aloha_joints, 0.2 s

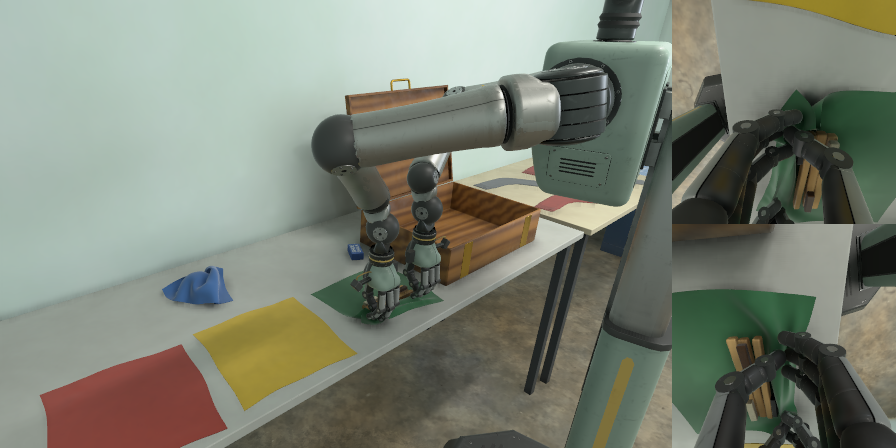R joints 78 -1 -121 95 -60 -14 19, 364 42 38, 0 1 -100, -97 24 1, 0, tips 0 -6 143, 23 3 146, 0 7 148, -23 2 146. L joints 79 35 -123 106 -54 -18 -36, 401 186 26, -2 0 -100, 97 -25 -2, 0, tips 0 9 144, 23 10 141, 0 -7 147, -23 7 141. Torso joints 841. Base. Camera -56 1012 684, 53 -74 -41, -81 -59 2
[1.384, 0.604, -2.154, 1.849, -0.943, -0.310, -0.635, 0.00, 0.000, 0.009, 0.144, 0.023, 0.010, 0.141, 0.000, -0.007, 0.147, -0.023, 0.007, 0.141, 1.364, -0.017, -2.104, 1.652, -1.051, -0.247, 0.335, 0.00, 0.000, -0.006, 0.143, 0.023, 0.003, 0.146, 0.000, 0.007, 0.148, -0.023, 0.002, 0.146, 0.841, 0.000, 0.000, 0.000]

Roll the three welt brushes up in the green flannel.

[1.395, 0.608, -2.149, 1.861, -0.956, -0.304, -0.625, 0.00, 0.000, -0.014, 0.131, 0.023, 0.012, 0.140, 0.000, 0.012, 0.139, -0.023, 0.008, 0.141, 1.370, -0.014, -2.099, 1.656, -1.056, -0.242, 0.336, 0.00, 0.000, -0.007, 0.143, 0.023, 0.003, 0.146, 0.000, 0.004, 0.146, -0.023, 0.003, 0.146, 0.841, 0.000, 0.000, 0.000]
